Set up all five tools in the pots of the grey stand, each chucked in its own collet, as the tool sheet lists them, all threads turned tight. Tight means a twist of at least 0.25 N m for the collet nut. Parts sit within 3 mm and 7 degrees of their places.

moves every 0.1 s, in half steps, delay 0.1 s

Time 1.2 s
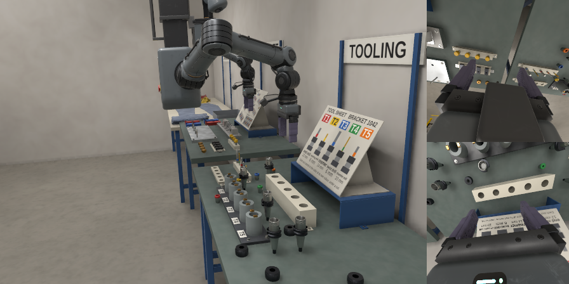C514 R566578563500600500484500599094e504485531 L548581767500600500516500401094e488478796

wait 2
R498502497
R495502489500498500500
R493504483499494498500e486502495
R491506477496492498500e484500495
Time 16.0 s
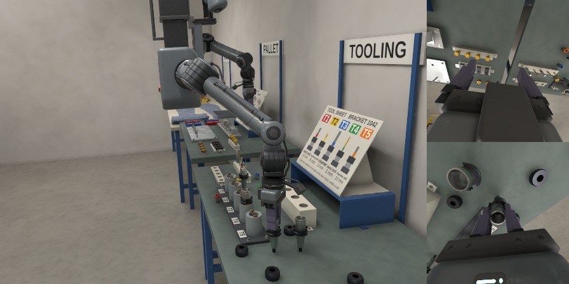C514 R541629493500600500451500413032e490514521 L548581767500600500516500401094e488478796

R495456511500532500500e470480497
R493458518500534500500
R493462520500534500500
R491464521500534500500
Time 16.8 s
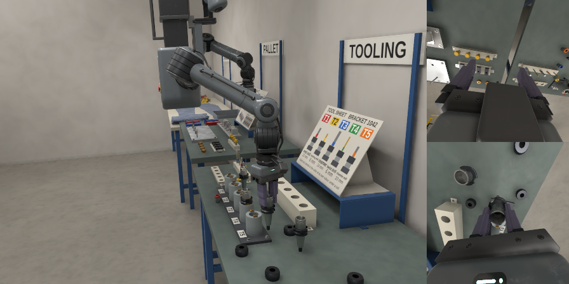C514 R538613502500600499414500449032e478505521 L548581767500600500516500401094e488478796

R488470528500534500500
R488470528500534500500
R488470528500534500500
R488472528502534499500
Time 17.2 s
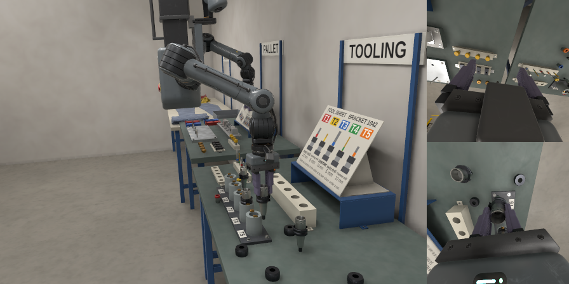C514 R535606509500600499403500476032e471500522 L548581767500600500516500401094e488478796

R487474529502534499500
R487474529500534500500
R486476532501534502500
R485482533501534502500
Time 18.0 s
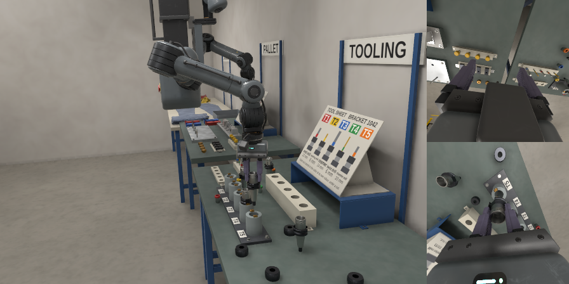C514 R529603522500600500403500525032e464499523 L548581767500600500516500401094e488478796

R500516503500518500500
R500508500500510500500
hold
R502498499
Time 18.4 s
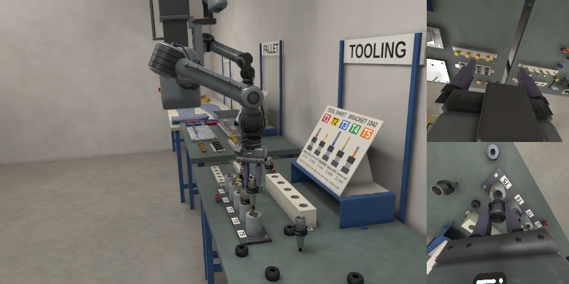C514 R528606523500600500407500537032e465500522 L548581767500600500516500401094e488478796

hold
hold
hold
R499518498
R500540497
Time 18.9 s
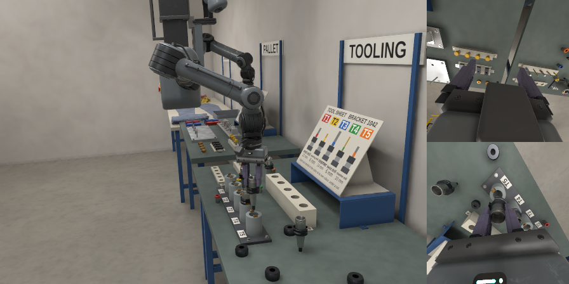C514 R529607523500600500407500537032e465501522 L548581767500600500516500401094e488478796

R500554500
R501556502
R500552500
R500542500
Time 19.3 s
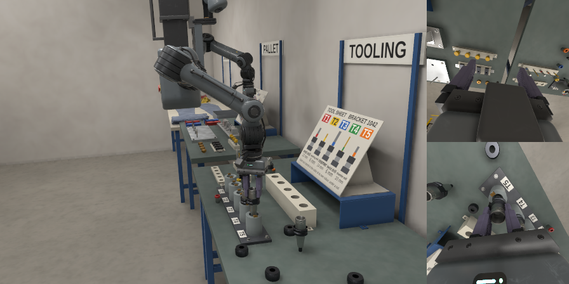C514 R529620523500600500407500537031e472504521 L548581767500600500516500401094e488478796

R499530498
R499518498
R500512497
R502508499
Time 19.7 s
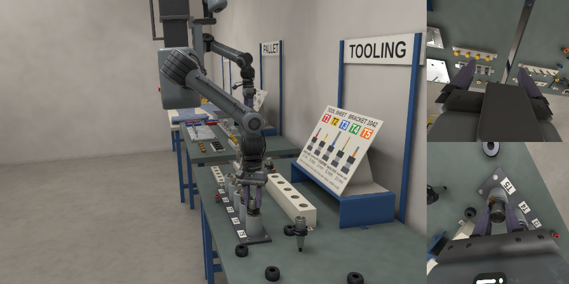C514 R529626523500600500407500537032e474506521 L548581767500600500516500401094e488478796

hold
hold
R500504500500498500515
hold
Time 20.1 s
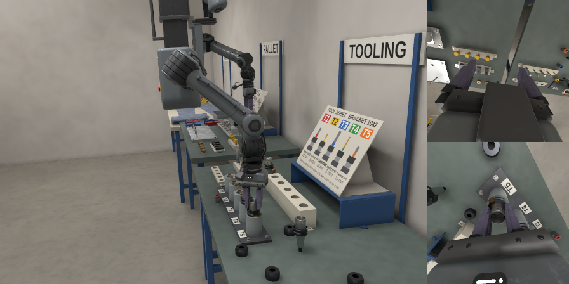C514 R529627523500600500407500536032e475506521 L548581767500600500516500401094e488478796

R501504502500500500500
hold
hold
hold
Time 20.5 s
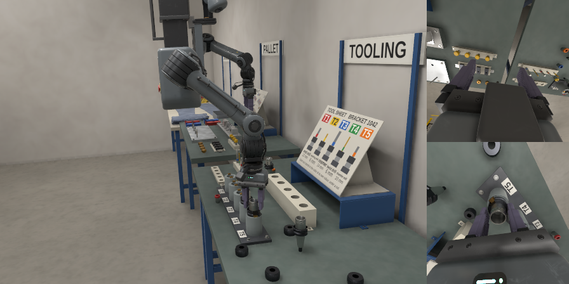C514 R529628523500600500407500536047e475506521 L548581767500600500516500401094e488478796

hold
hold
R500480500500490500500
R500460500500478500500
R500454497500472500500e472486503
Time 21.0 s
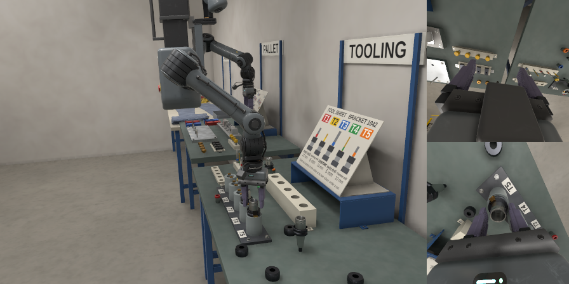C514 R529623523500600500404500528047e473505521 L548581767500600500516500401094e488478796

R505458494500468500506
R521466482500466500500
R536476468500466500500
R549486462500466500500
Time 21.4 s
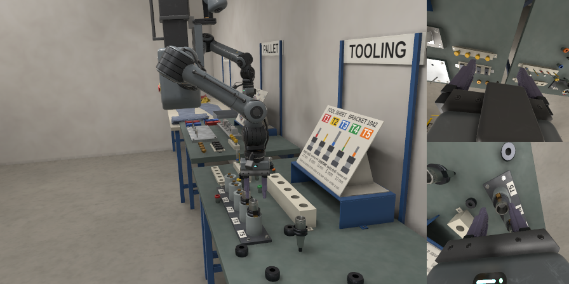C514 R532616520500600500400501507047e471503521 L548581767500600500516500401094e488478796

R553492457501466502500
R554498456500466500500
R553500457500466500500
R551502458498466501500
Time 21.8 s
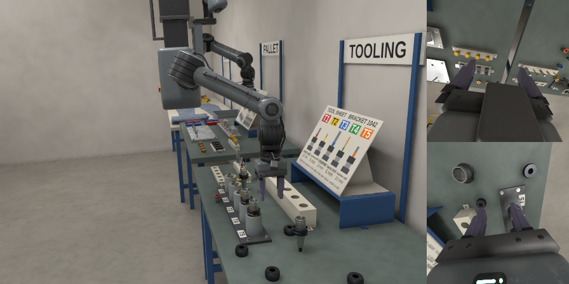C514 R544615510500600500402500480053e479507521 L548581767500600500516500401094e488478796

R554504456497466500500
R554506456499466498500
R553508457500468500500
R546514461498468501500
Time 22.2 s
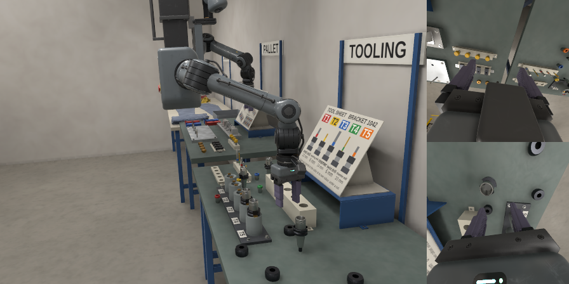C514 R557616499500600500412500453053e494516522 L548581767500600500516500401094e488478796

R539518469500466500500
R525518480499474498500
R510516490497482500500
R502510496
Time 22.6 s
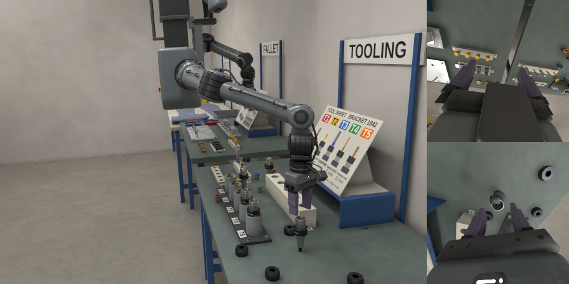C514 R562619495500600500422500438053e501522524 L548581767500600500516500401094e488478796

R502504499500498500500
hold
hold
hold
R500516500
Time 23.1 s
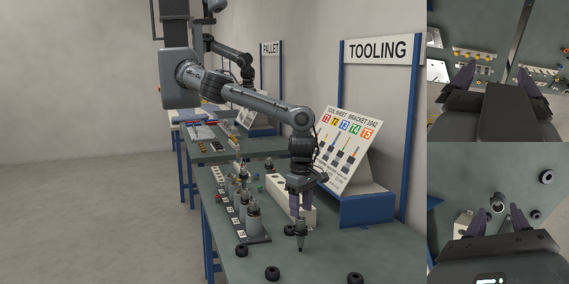C514 R563620495500600500424500436053e502523524 L548581767500600500516500401094e488478796

R500532497
R500540500
R500540500
R500530500
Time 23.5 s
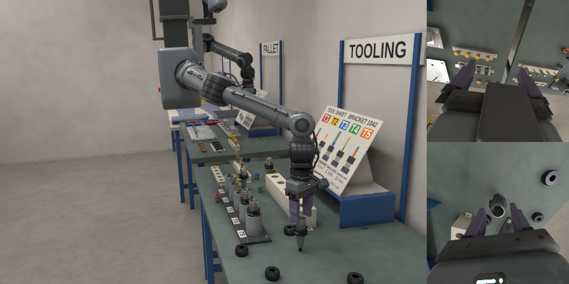C514 R563627494500600500423500436053e504526525 L548581767500600500516500401094e488478796

R500518500
R502508499
hold
R500500500
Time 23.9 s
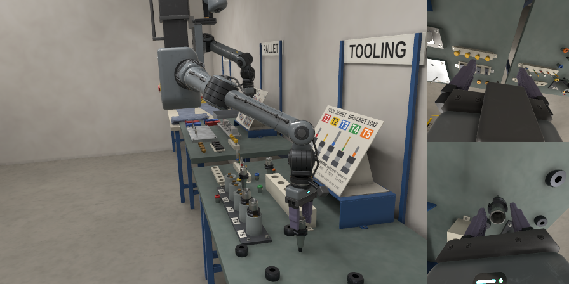C514 R563631494500600500423500436053e505527526 L548581767500600500516500401094e488478796

R500500500500500500460
R500500500500500500460
R500500500500500500460
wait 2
R500500500500500500460
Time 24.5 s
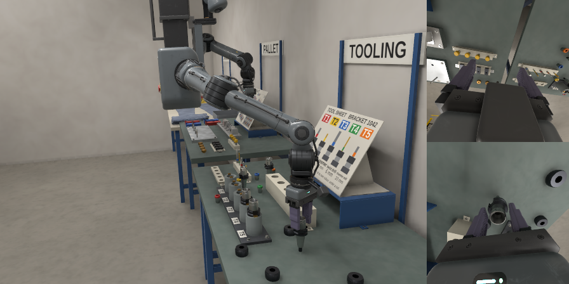C514 R563631494500600500423500436033e505527526 L548581767500600500516500401094e488478796

hold
hold
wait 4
R500476500
R500448500
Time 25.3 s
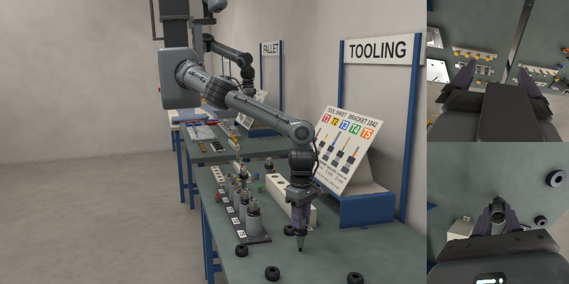C514 R563630495500600500423500436031e505527525 L548581767500600500516500401094e488478796

R502418496
R500396497
R502390499
R502400499
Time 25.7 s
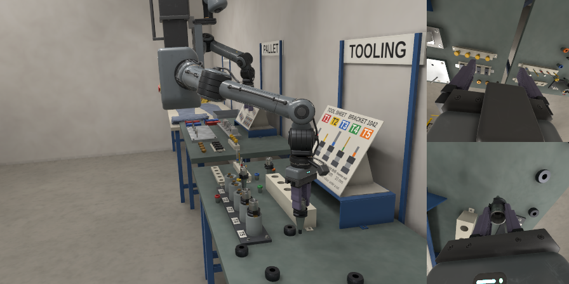C514 R563612494500600500423500436031e500521523 L548581767500600500516500401094e488478796

R502434499
R500470500
R500486500
R500486500
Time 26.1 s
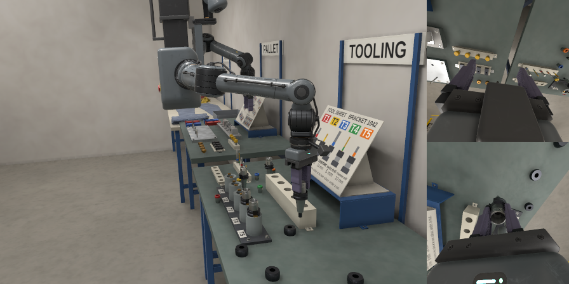C514 R562601494500600500423500436031e498517523 L548581767500600500516500401094e488478796

R502486499
R499488498
R499488498
R500486500
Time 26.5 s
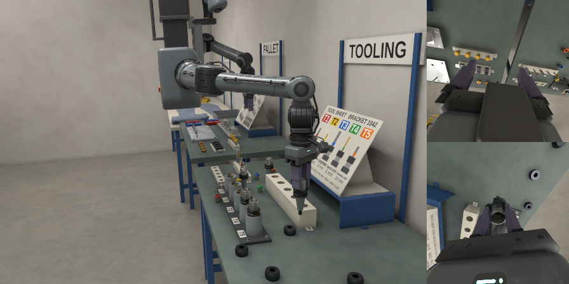C514 R562598494500600500423500436031e497517523 L548581767500600500516500401094e488478796

R502484499e497496500
R502486499e496494498
R500486497e494494499
R502486499e501484502 Le499500498
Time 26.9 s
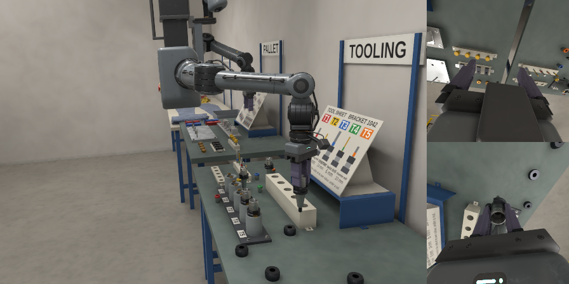C514 R562596494500600500423500436031e497515522 L548581767500600500516500401094e488478796

R502484499e501478502
R503476500e505470504
R507470502
R507476502
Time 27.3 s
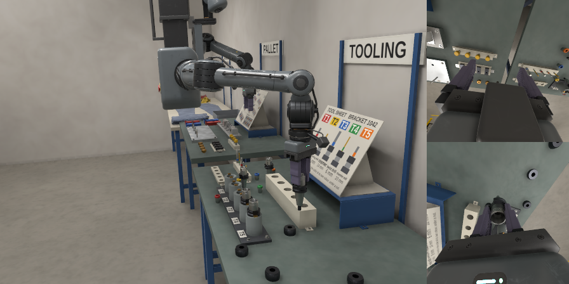C514 R562594494500600500423500436031e497513522 L548581767500600500516500401094e488478796

hold
hold
hold
B498502500
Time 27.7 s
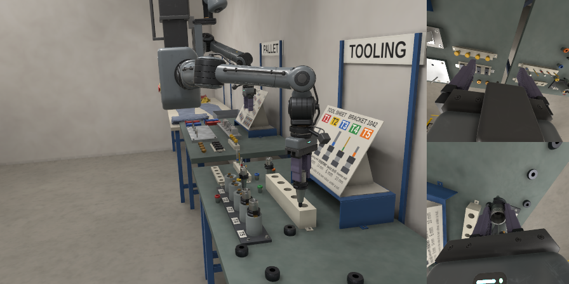C514 R563592494500600500423500436031e497511523 L548581767500600500516500401094e488478796

B491507500
R498498501 B480516501
B470525501
B462531501
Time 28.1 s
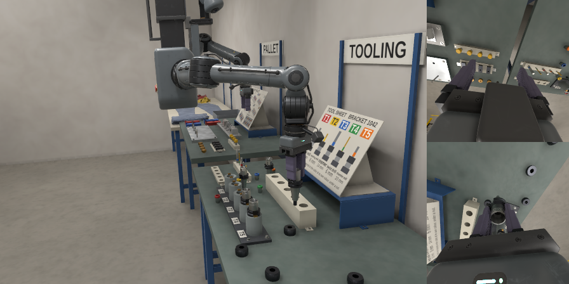C514 R555592499500600500424500436031e489511528 L540581772500600500517500401094e479478801

B457535501
B454537502
B454537502
B457535501
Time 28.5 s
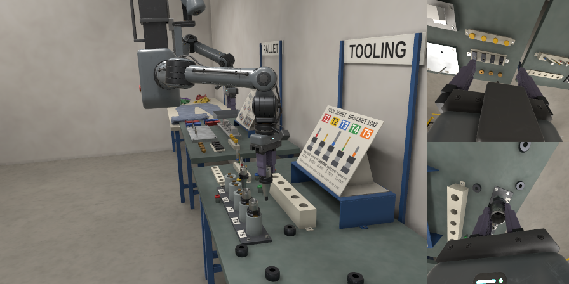C514 R536592511500600500424500435031e473511537 L520581783500600500517500401094e462478810

B464530501
B472523501
B482515501
B492506500
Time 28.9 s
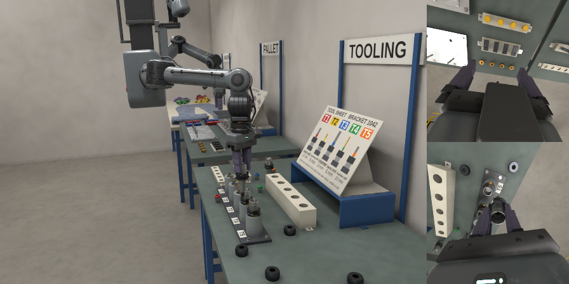C514 R519593521500600500424500435031e455511548 L502581793500600500517500402094e443478821

hold
hold
hold
hold
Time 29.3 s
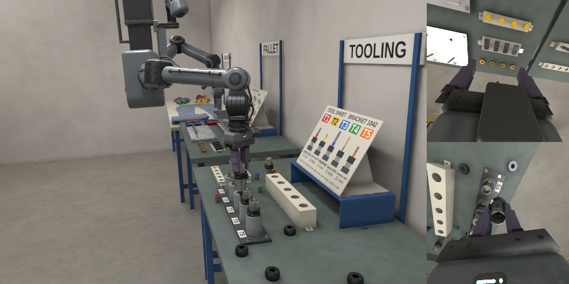C514 R518592521500600500424500435031e453511549 L502581793500600500517500401094e441478822

hold
hold
R511494512500510500500e506498501 Le498500501
R522492526500522500500e510492503
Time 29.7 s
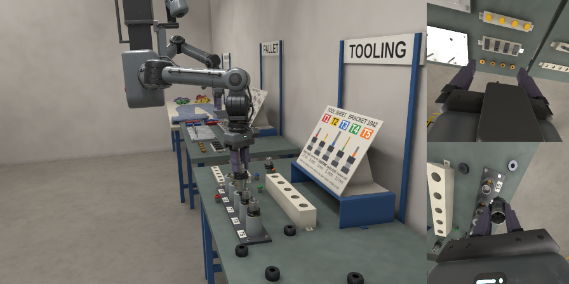C514 R518592522500600500423500436031e453511549 L501581794500600500517500401094e441478822

R531492539500526500500e518476507
R539492546500528500500e527456513
R541496552500532500500e533448518
R540496555500534500500e534454520
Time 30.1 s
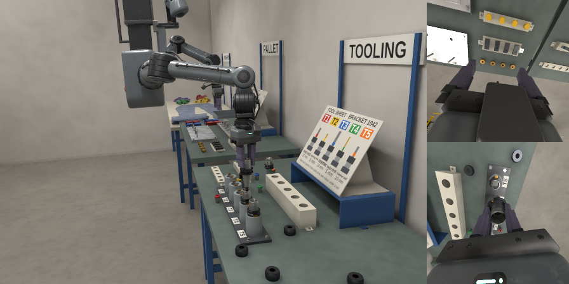C514 R525591531500600500412500453031e457506551 L501581794500600500517500401094e441478822

R537498557500534500500e531466519
R535498561500534500500e527474517
R526498563502534499500
R514498564502534499500
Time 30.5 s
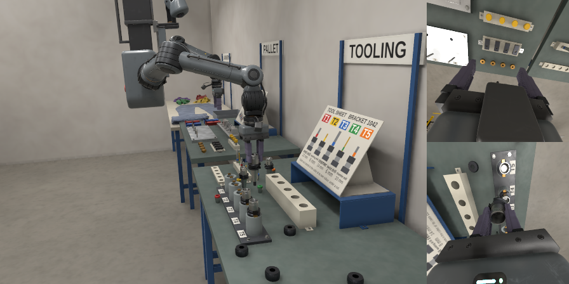C514 R533592544500600500402500478031e464498555 L501581794500600500517500402094e441478822

R497500564500534500500
R483504562500534500500e485502493
R471508558500534500500e476498490
R463512554500534500500e476500490
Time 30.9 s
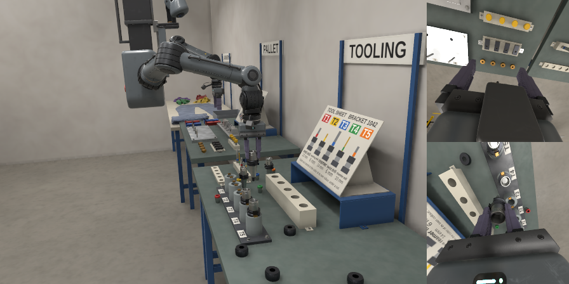C514 R532593559500600500400500504031e463498555 L501581794500600500517500402094e441478822

R459518549501534502500e476500490
R461526545503534500500e480514490
R467534536502534499500e487520492
R476540525500532500500e499508498
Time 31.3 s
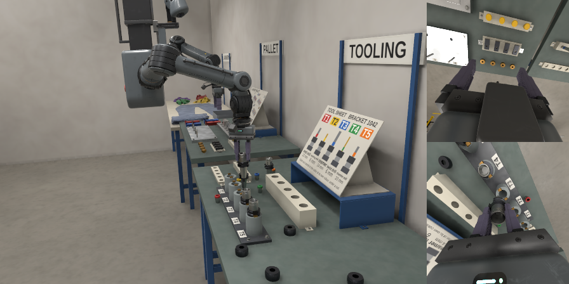C514 R523599569500600500405500530031e458500552 L501581794500600500517500401094e441478822

R488532514501526502500e506506501
R495520504500520500500e506510501
R500508500500512500500e503504500
hold
